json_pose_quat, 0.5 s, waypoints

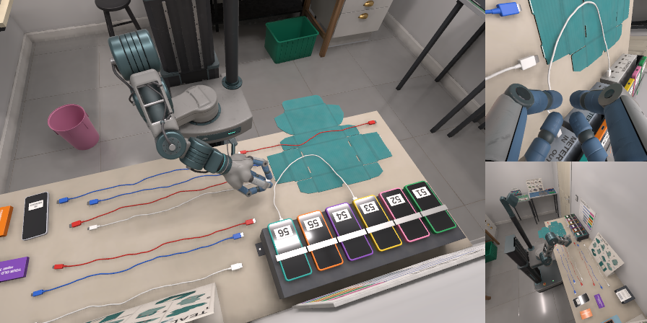R 457 127 914, 23 73 -64, 80 23 55, 20, tips 0 -20 158, 20 0 157, 0 19 158, -19 0 157. Base. Camera 779 -64 1668, -47 17 -86, 29 96 2
{"arm": {"position": [0.457, 0.127, 0.914], "rotation": [0.099, -0.464, -0.777, -0.412], "gripper": 0.020, "thumb": [0.000, -0.020, 0.158], "index": [0.020, 0.000, 0.157], "middle": [0.000, 0.019, 0.158], "ring": [-0.019, 0.000, 0.157]}, "base": [0.000, 0.000, 0.000]}

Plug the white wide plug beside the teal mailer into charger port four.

{"arm": {"position": [0.444, 0.116, 0.901], "rotation": [0.163, -0.339, -0.841, -0.390], "thumb": [0.000, -0.020, 0.157], "index": [0.020, 0.000, 0.158]}}
